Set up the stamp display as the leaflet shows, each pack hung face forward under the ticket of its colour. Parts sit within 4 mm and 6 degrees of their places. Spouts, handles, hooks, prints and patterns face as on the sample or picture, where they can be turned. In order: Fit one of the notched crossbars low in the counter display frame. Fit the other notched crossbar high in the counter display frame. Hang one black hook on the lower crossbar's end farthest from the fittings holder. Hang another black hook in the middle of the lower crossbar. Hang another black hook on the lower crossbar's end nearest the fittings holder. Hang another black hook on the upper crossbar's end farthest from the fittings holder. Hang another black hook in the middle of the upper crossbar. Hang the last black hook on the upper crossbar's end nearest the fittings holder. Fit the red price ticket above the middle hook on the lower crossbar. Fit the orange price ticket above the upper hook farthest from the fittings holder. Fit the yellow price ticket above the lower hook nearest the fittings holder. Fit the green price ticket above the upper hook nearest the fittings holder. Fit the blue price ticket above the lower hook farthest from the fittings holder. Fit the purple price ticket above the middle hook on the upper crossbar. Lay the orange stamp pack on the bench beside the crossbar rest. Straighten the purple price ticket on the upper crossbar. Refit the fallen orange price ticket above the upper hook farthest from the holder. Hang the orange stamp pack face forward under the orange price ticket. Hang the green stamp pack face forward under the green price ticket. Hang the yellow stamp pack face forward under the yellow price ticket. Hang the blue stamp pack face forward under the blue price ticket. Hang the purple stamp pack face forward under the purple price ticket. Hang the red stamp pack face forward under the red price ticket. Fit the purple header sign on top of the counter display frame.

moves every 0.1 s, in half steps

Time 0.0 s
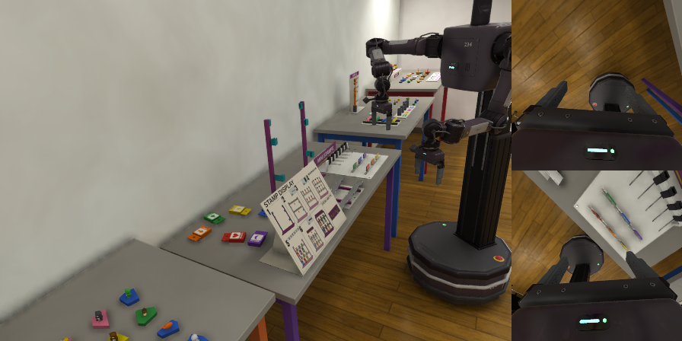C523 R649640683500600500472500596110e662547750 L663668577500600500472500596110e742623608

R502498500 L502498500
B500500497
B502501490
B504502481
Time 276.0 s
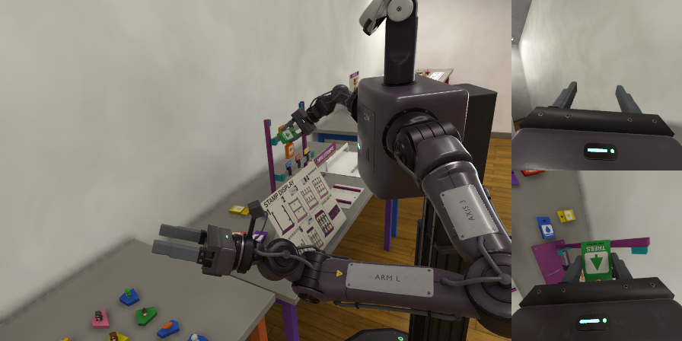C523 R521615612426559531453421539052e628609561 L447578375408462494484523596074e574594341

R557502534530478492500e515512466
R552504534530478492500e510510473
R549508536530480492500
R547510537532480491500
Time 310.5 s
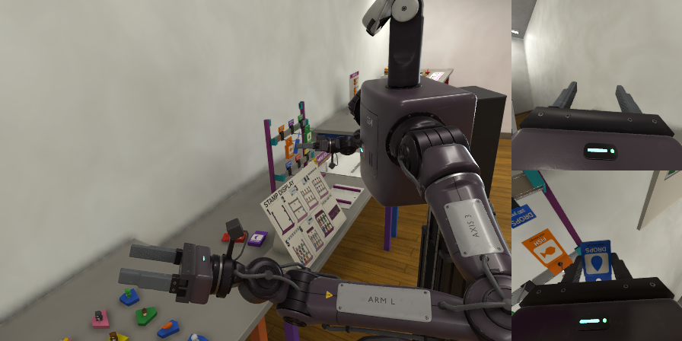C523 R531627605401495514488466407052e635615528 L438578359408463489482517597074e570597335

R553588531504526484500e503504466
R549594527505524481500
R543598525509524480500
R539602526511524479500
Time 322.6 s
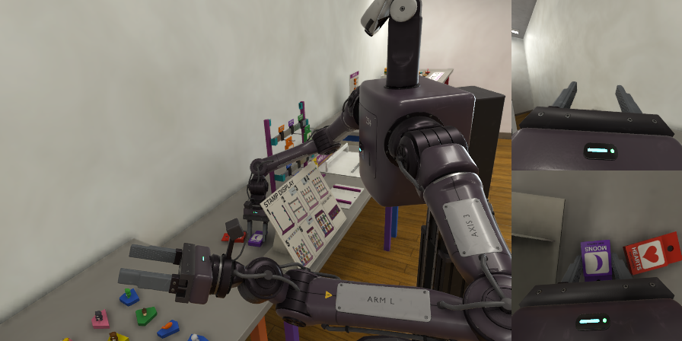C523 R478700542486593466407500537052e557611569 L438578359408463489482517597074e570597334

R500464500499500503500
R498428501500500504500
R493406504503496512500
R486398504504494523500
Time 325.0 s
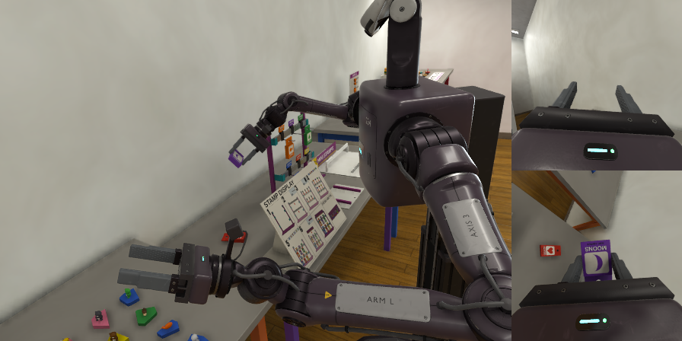C523 R467613552424560475437422504052e592594583 L438578359408463489482517597074e570597334

R588516566538494501500
R587516564538494501500
R586514565536494502500
R586514565536496502500
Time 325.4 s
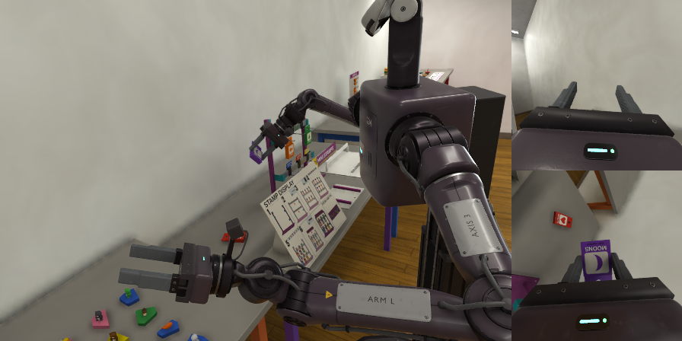C523 R486616567424564489439424480052e607604573 L438578359408463489482517597074e570597334

R586516565538496501500e573522442
R586516565538496501500e569516440
R582516567536496502500e561516435
R576518569536496502500e554514435
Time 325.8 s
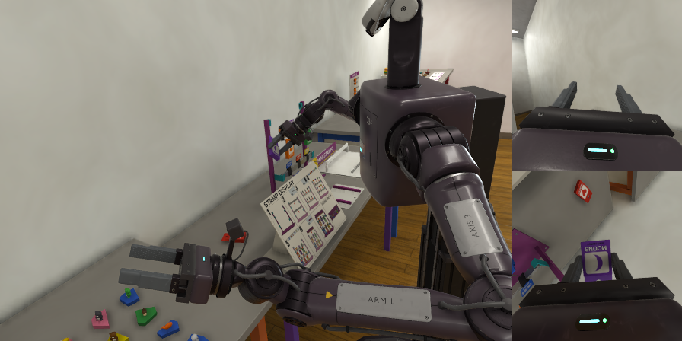C523 R507620583423564506441433455052e622609559 L438578359408463489482517597074e570597334

R573518571538496501500
R571518572537496499500
R568518571535498500500
R565520573535498500500
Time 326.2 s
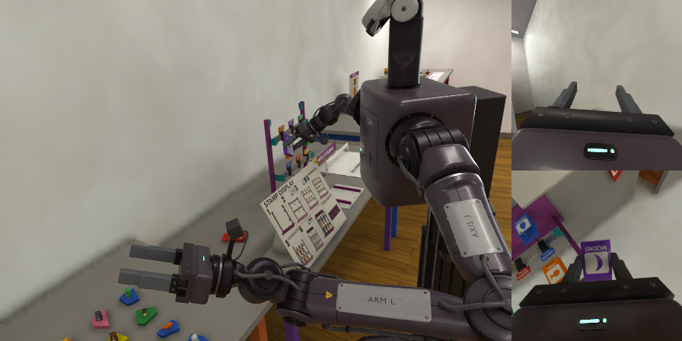C523 R522624599423560521443448437052e632611546 L438578359408463489482517597074e570597334

R563520574537498499500
R561520575537498499500
R560520573537498499500
R559520575537498499500
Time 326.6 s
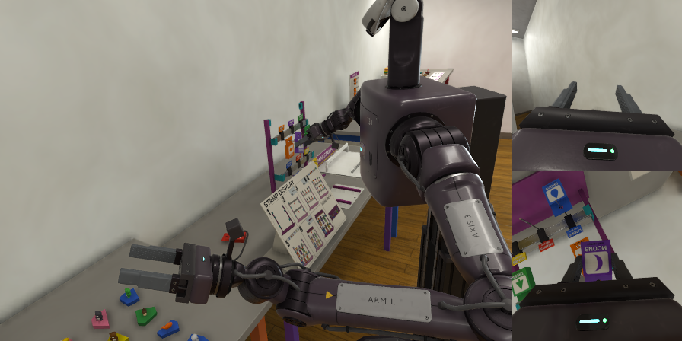C523 R534629613423554533443465425052e635612536 L438578359408463489482517597074e570597334

R557520576537500499500
R552522576537500499500
R545520576537500499500
R538518575534500498500
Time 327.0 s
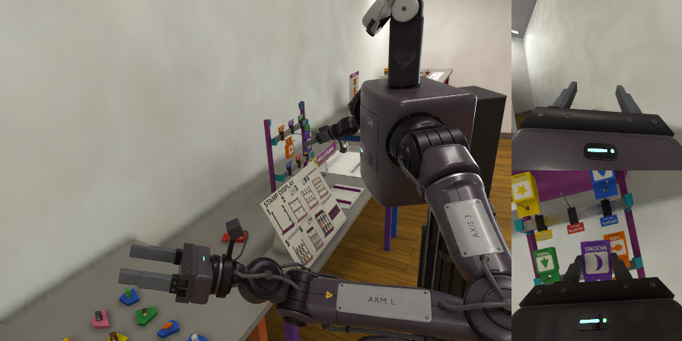C523 R546634632423542548444490418052e636613534 L438578359408463489482517597074e570597334

R515512561522500498500
R495506543513500499500e480508526
R491500524
hold
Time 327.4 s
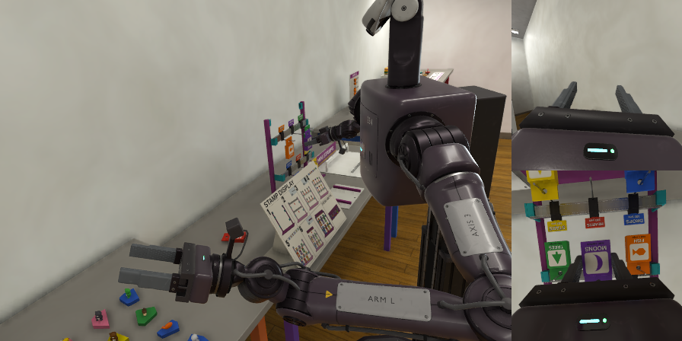C523 R547636642423536552444500417052e633614538 L438578360408463489482517597074e570597335

hold
hold
hold
R502500499
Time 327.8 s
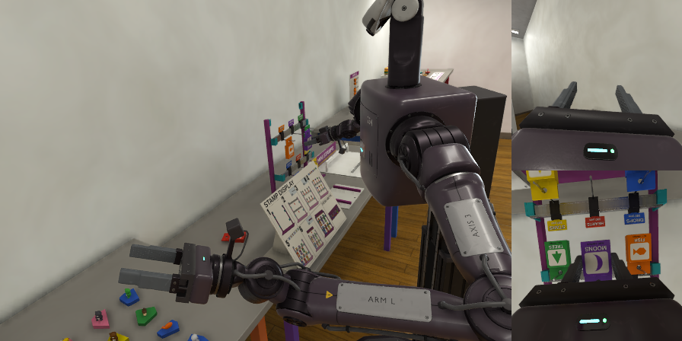C523 R547636642423536552444501417052e633614538 L438578359408463489482517597074e570597335

hold
R502500499
R502500499
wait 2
R491500505
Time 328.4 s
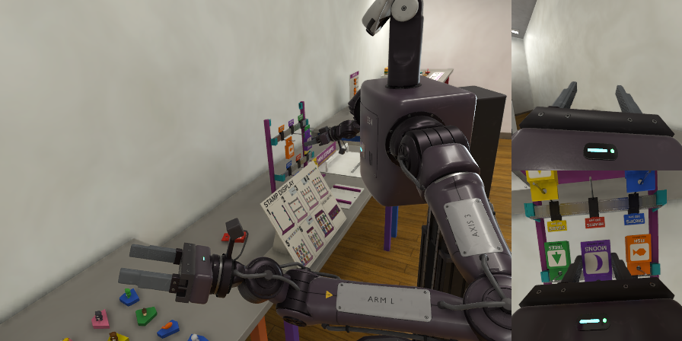C523 R547636642423536552444501417052e632614538 L438578359408463489482517597074e570597335

R482500513
R477502516
R477504516
R477502516
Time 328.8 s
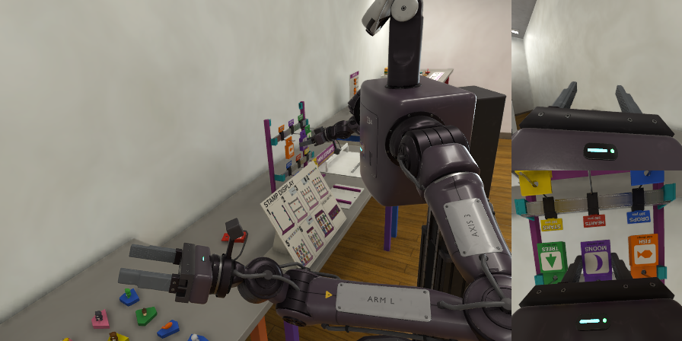C523 R541637646423536552444501417052e630615542 L438578360408463489482517597074e570597335

R477500516
R482502513
R487504510
R493502504
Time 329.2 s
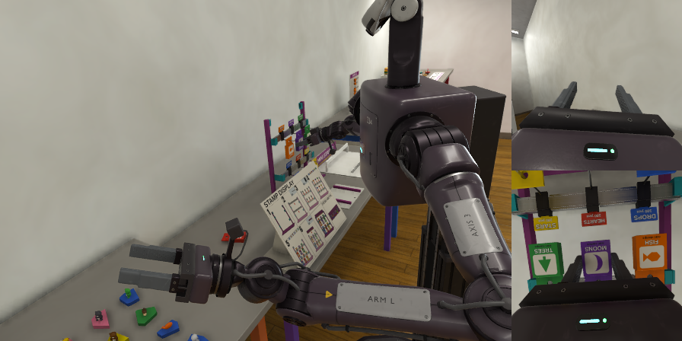C523 R537638649423536552444501417052e627615546 L438578360408463489482517597074e570597335

hold
hold
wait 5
R503498501500500500521
hold
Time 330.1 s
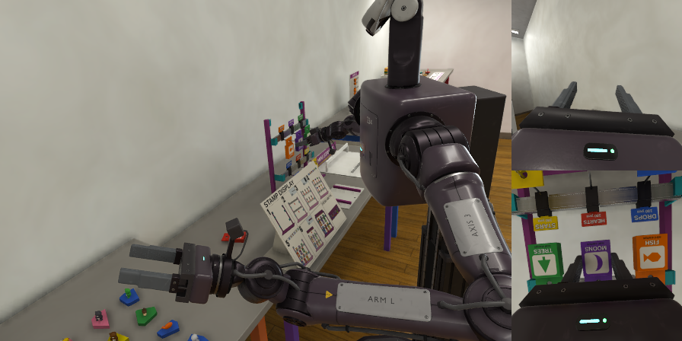C523 R537638649423537552444501417052e627615547 L438578359408463489482517597074e570597335

hold
hold
hold
hold
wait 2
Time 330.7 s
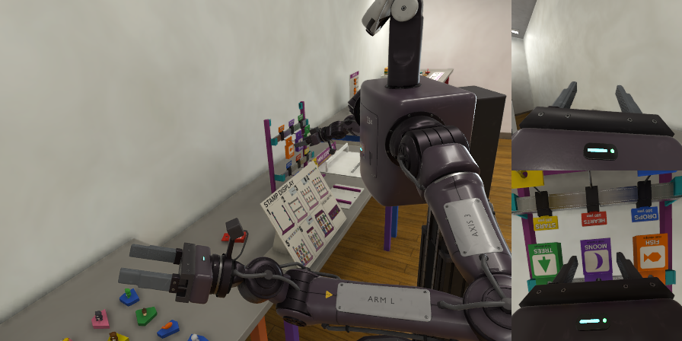C523 R537638649423536552444501417073e627615547 L438578359408463489482517597074e570597335

R528486481
R549474461498500501500
R543470444498496501500e532494453
R523472430496490500500e526494459
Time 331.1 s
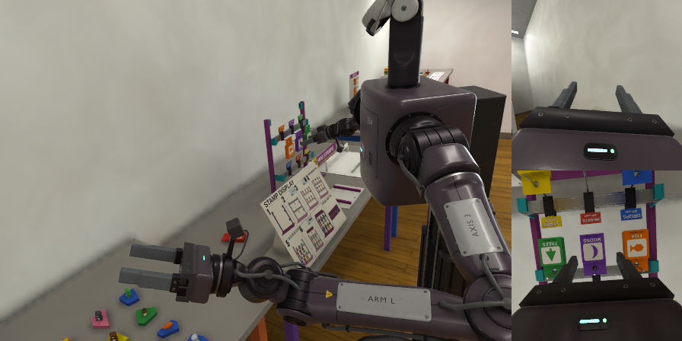C523 R545633640422537550446499416073e632614539 L438578359408463489482517597074e570597335

R494474415491484501500
R469478405488478500500
R455482401486476499500
R451484399486476499500
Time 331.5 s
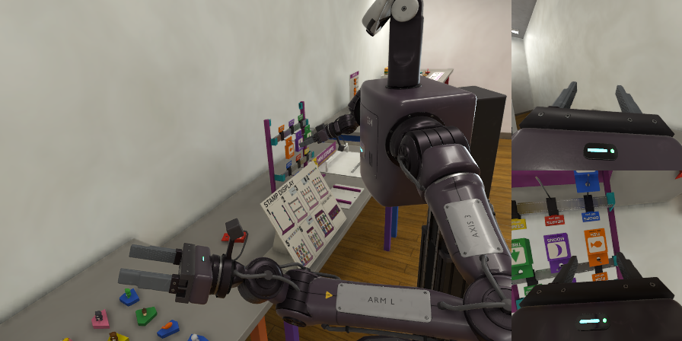C523 R538628619416541534459491409073e637611534 L438578359408463489482517597074e570597335

R449486400486476499500e503496501
R450488401485474498500e489512504
R447492404486476497500e476524507
R444494406486476497500e480516514
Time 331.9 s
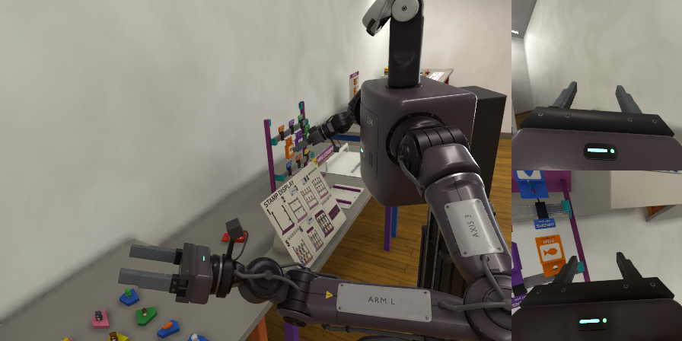C523 R527626600412545516474483405073e635613534 L438578359408463489482517597074e570597335

R441496405486476497500e485506525
R442500407487478494500e485502533
R439506410489478493500e477504539
R437510414490480492500
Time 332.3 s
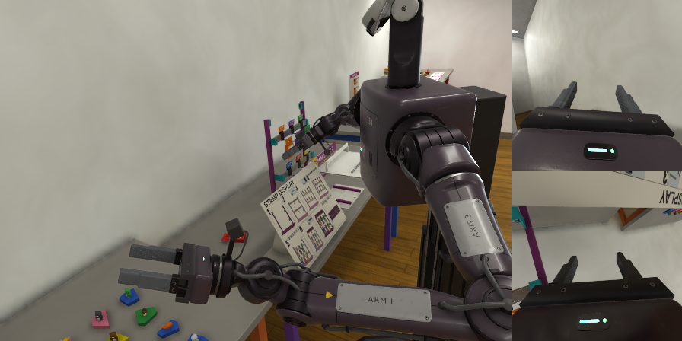C523 R512627577414550495491474404073e631615540 L438578359408463489482517597074e570597335

R433518419489482490500
R432524424491482489500
R429532433493484488500
R426538439494486485500
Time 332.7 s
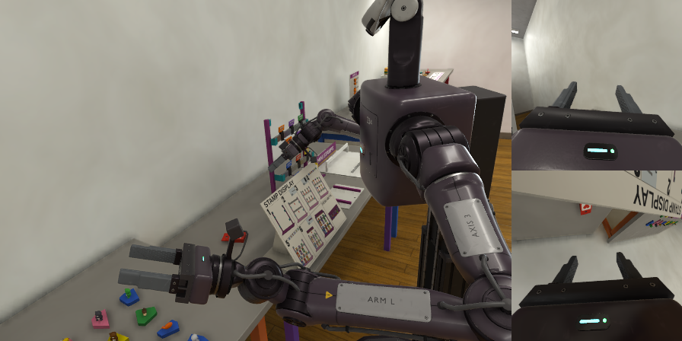C523 R496633560420557481500468405073e621616553 L438578359408463489482517597074e570597335

R425546449497490483500
R425554461500492481500
R425562472502496480500
R425568484504498479500e399494546
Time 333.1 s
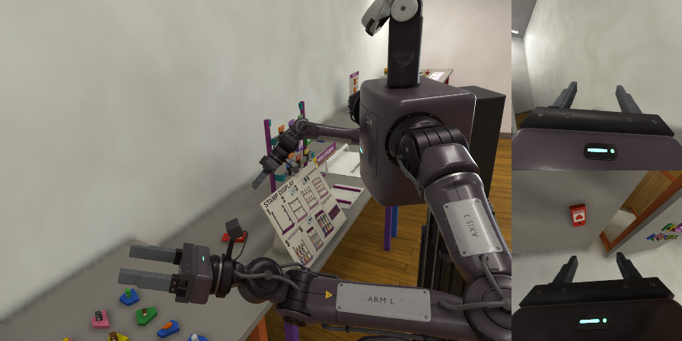C523 R479647552431569477500468405073e602614567 L438578359408463489482517597074e570597334

R429574498507500480500e398498533
R431576506508502479500e397500519
R436578510510504478500e396506502
R437580512510504478500e393514485
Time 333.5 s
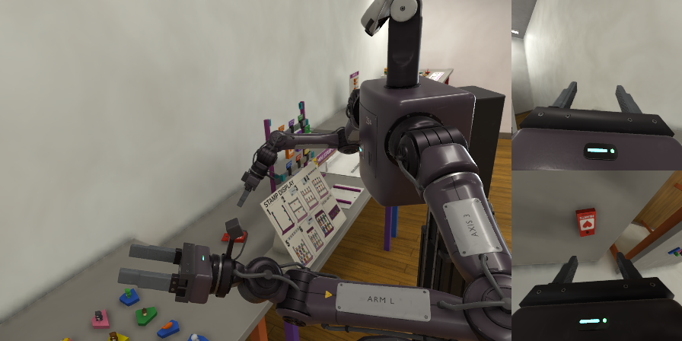C523 R463664554443581483494475403073e580614572 L438578359408463489482517597074e570597334

R436582510511504475500e385516471
R437582507510504471500e378510459
R446576504511504468500e378500452
R458570500513504467500e384490446
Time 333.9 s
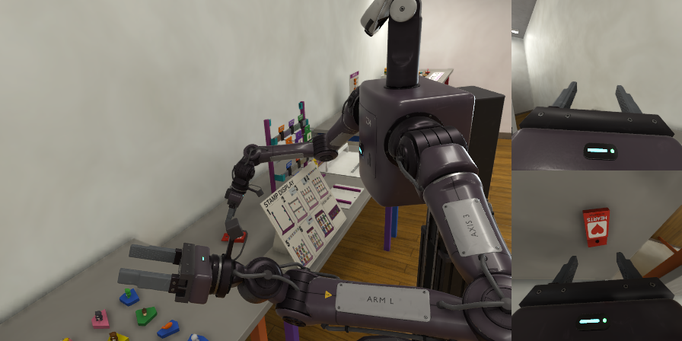C523 R451680555460591490487484402073e555616564 L438578359408463489482517597074e570597334

R475554494511504468500
R494536490510502466500
R519516484508500467500
R537500480507500468500
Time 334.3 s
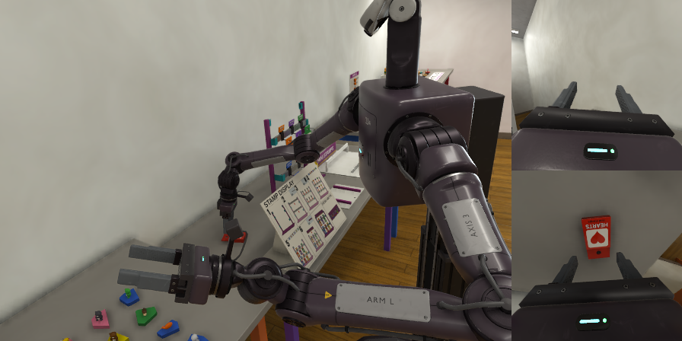C523 R450689553488599499483496402073e536611554 L438578359408463489482517597074e570596334

R544488481504500472500
R541482483502500480500
R527488491
hold
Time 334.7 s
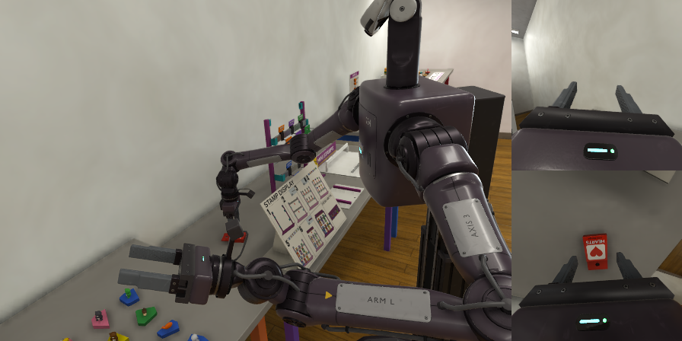C523 R457687550500600500483500401073e532609551 L438578359408463489482517597074e570596334

R504498500499500498500
hold
hold
R503520501
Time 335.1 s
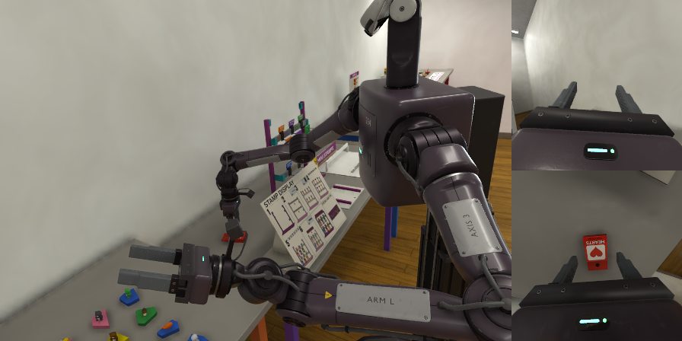C523 R457687550500600500483500402073e531609551 L438578359408463489482517597074e570597334

R504542502
R504548502
R501542502
R501536502
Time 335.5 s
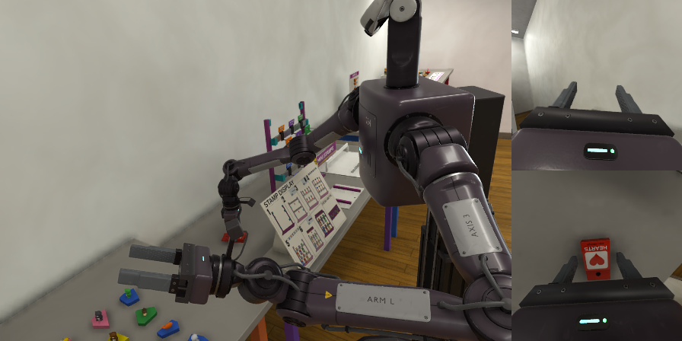C523 R457697550501600500483500402073e531610549 L438578359408463489482517597074e570596334

R502528499
R502514499
hold
hold
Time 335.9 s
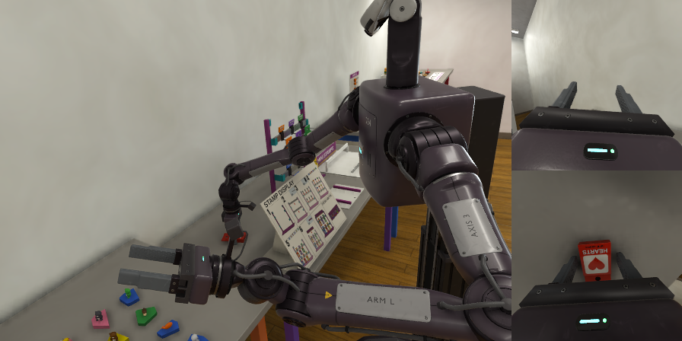C523 R457700550500600500483500401073e530610548 L438578359408463489482517597074e570596334

R505498501
hold
R503498501500500500478
hold
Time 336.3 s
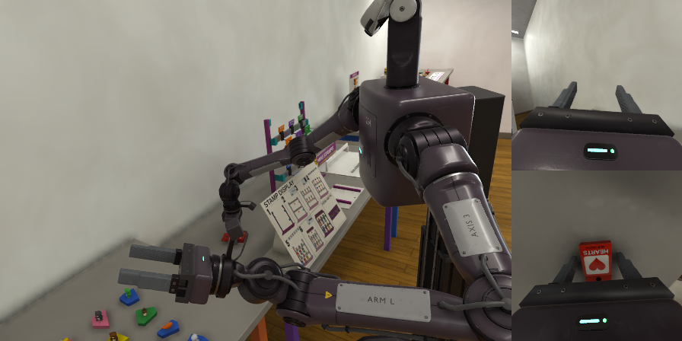C523 R457700550501600500483500402073e531611548 L438578359408463489482517597074e570596334

hold
hold
hold
hold
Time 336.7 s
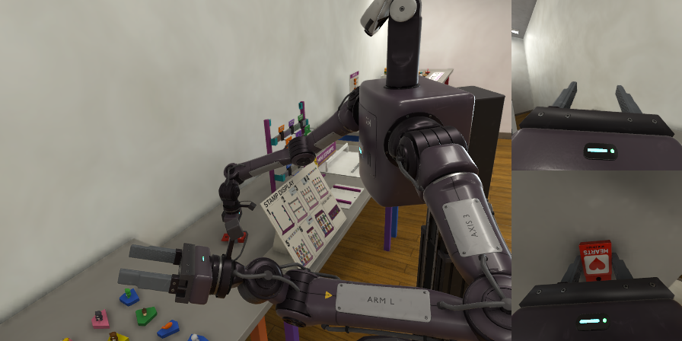C523 R457700550501600500483500401053e530611548 L438578359408463489482517597074e570596334

hold
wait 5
R505464504499500503500
R504434507500500507500
R501428521495500519500e541512538
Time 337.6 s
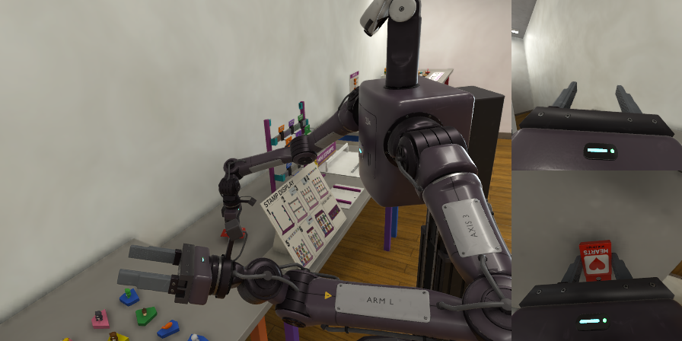C523 R457695551499600500483500402052e533611551 L438578359408463489482517597074e570596334

R502440534491500528500
R502448543490500534500
R502454543489498537500
R505454544489500537500
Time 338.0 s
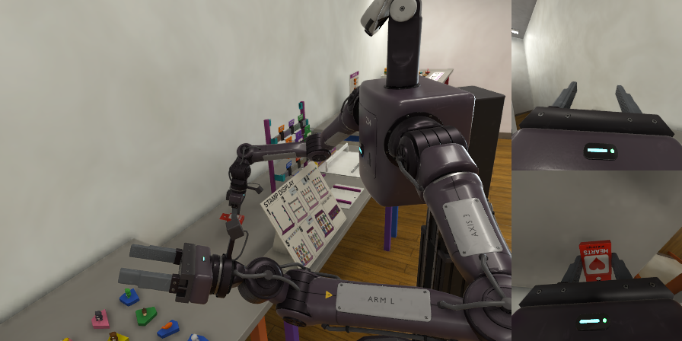C523 R457682559474596493485489402052e550614563 L438578359408463489482517597074e570596334

R510454543489500537500
R514450543491502536500
R519448544492504537500e589500524
R527446545492506537500
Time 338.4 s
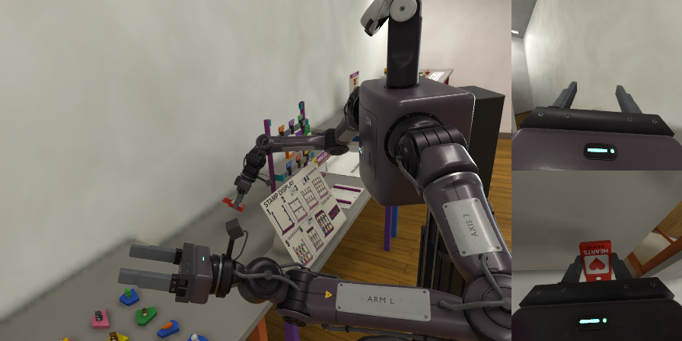C523 R459671569448585488488478403052e570614571 L438578359408463489482517597074e570597334

R535444547492506537500
R543440549492508537500
R555438549493512535500e600510480
R566438549494514534500e598518462
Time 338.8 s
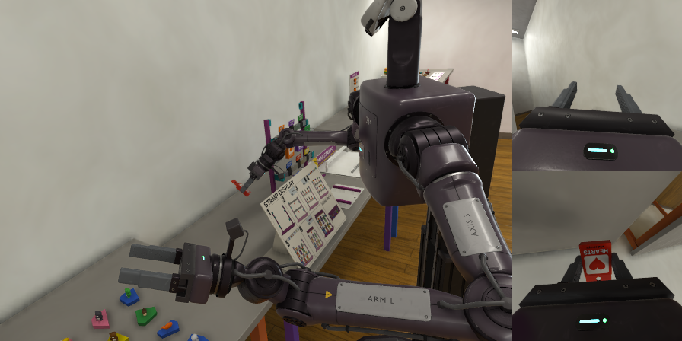C523 R469658579426566487489470405052e593613571 L438578360408463490482517597074e570597334

R575438548495516531500e595518452
R583440546495518526500e588514445
R588446543494520522500e581512437
R593450538497522518500e574508433
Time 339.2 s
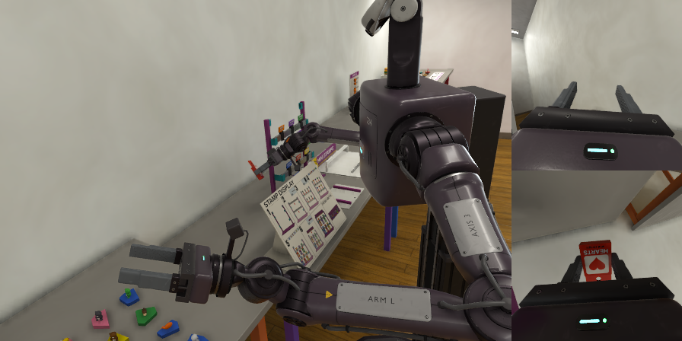C523 R486644590413549496484464408052e613616559 L438578359408463489482517597074e570597334

R595452534498522515500e568504431
R597456533497522514500e563500430
R598462535498522513500e556498427
R600472538502522511500e549496422
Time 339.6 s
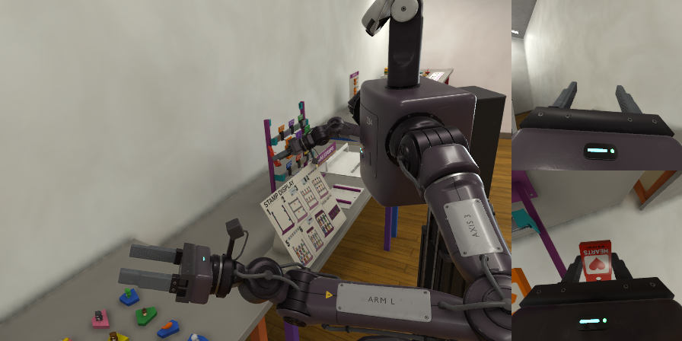C523 R507634597409540510473461412052e628616543 L438578359408463489482517597074e570597334

R602482542504524511500
R600496547507524512500
R598510551512522512500
R590528553516520511500
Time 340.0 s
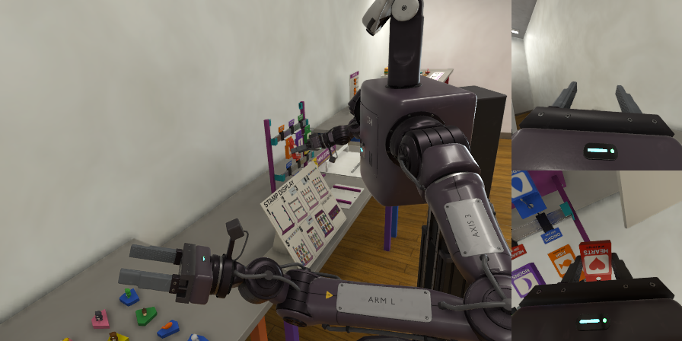C523 R529633607409531528461463416052e635615526 L438578359408463489482517597074e570597335

R584546555518518510500
R572562555521516508500
R562574556525516506500
R551582554524514504500e474528499
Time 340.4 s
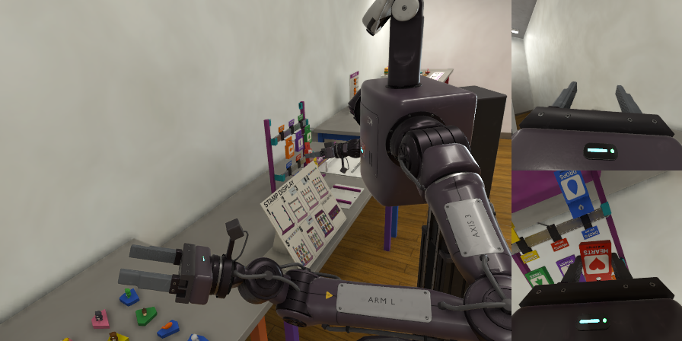C523 R545646620412519544452474416052e634617520 L438578359408463489482517597074e570597335

R543586549524510504500
R535590547525510503500
R529592545526510501500
R519592544525508499500
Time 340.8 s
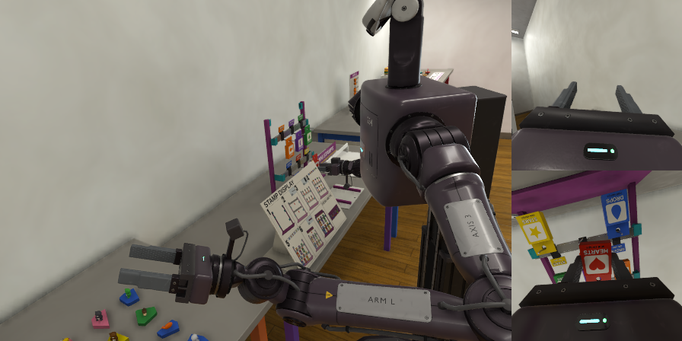C523 R553665630416508553446489416052e627623526 L438578359408463489482517597074e570597335

R511586545523506500500e459514569
R497562541516504500500e462508565
R487534533509504499500e466506544
R488514519
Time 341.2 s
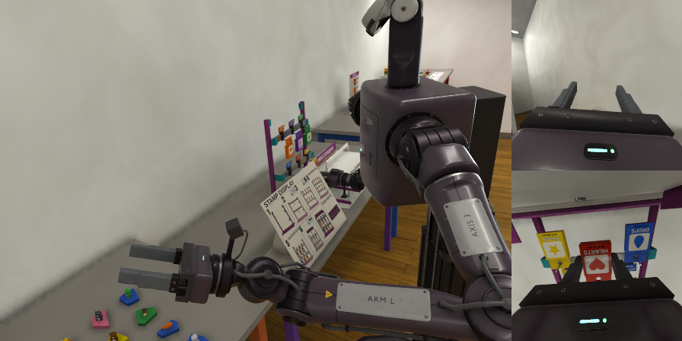C523 R553679638417500556444500417052e619625539 L438578360408463489482518597074e570597335

hold
hold
hold
hold
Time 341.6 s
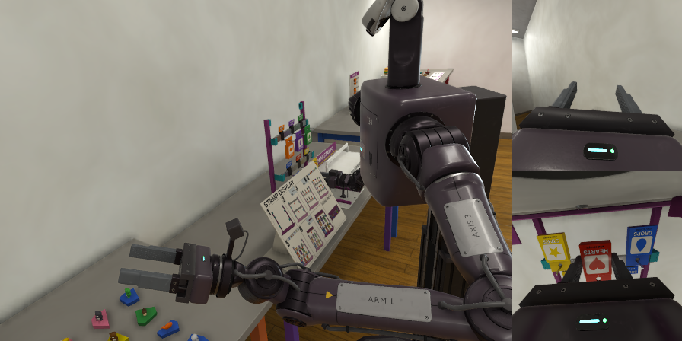C523 R552680639418500557443500418052e618626540 L438578359408463489482517597074e570597334

hold
R500502500
hold
R500500500
hold
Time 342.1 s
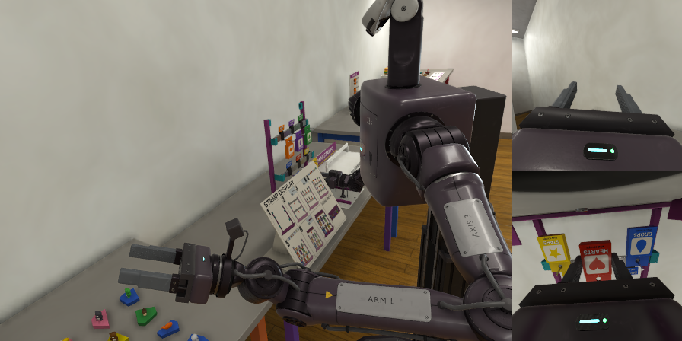C523 R551680640418500557443500418052e617626540 L438578359408463489482517597074e570597335

hold
R495500503502498503500
R488502507504498507500
R482504513
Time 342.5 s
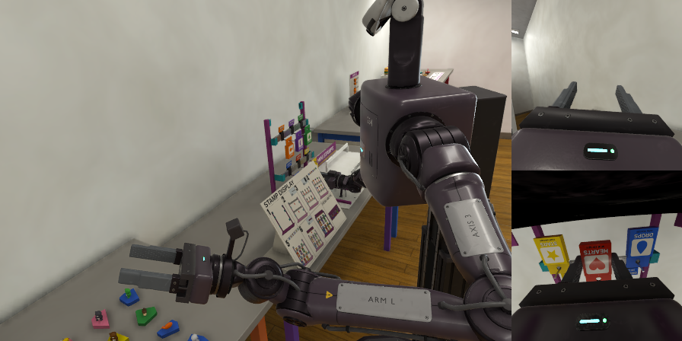C523 R549681641417497556444500417052e615626542 L438578359408463489482517597074e570597335

R478504518501500502500
R475504517
R474502518
R479502515
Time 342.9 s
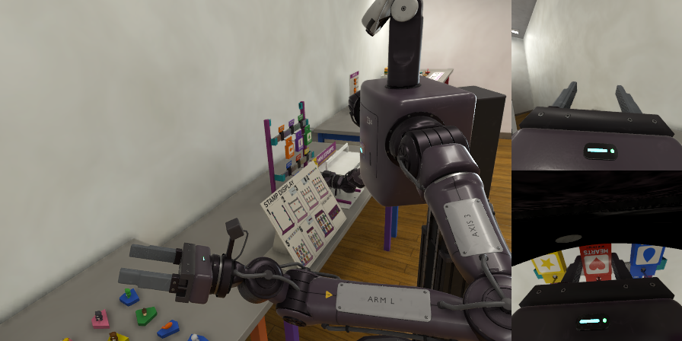C523 R544682644417497556444500417052e610627546 L438578359408463489482517597074e570597335

R484502512
R494504506
hold
hold
R502498499
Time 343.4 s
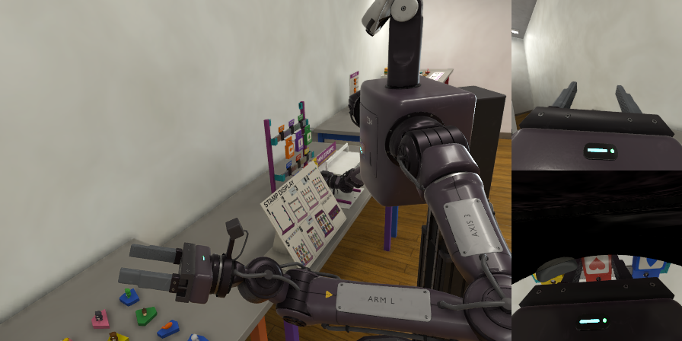C523 R542682646417497556444500417052e607627548 L438578359408463489482517597074e570597334

R502498499500500500521
hold
hold
hold
hold
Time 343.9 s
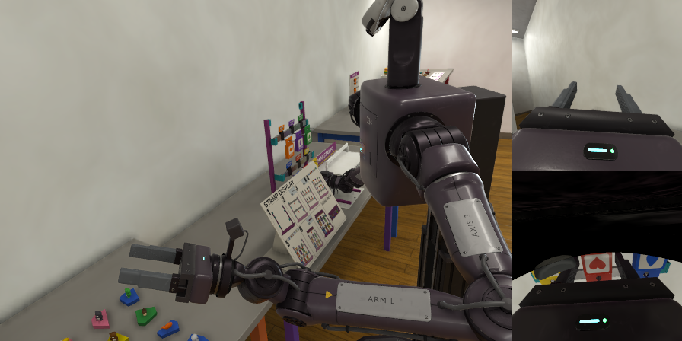C523 R542682646417497556444500417073e607627548 L438578359408463489482517597074e570597334

hold
hold
hold
hold
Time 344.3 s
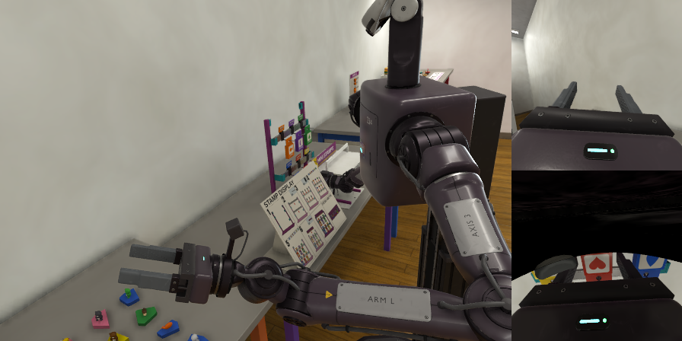C523 R542682646417497556444500417073e607627548 L438578359408463489482517597074e570597334

R525492483
R550484467
R561478461
R554474465497500499500
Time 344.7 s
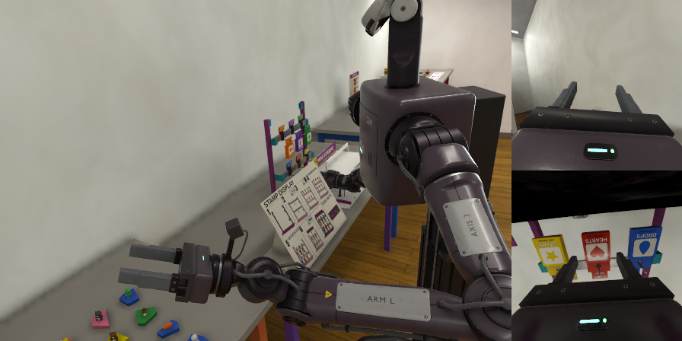C523 R550679641417497556444500417073e616626541 L438578360408463489482517597074e570597334

R537470476495502496500
R518464491496504493500
R504462500501504495500
R496460505504504495500
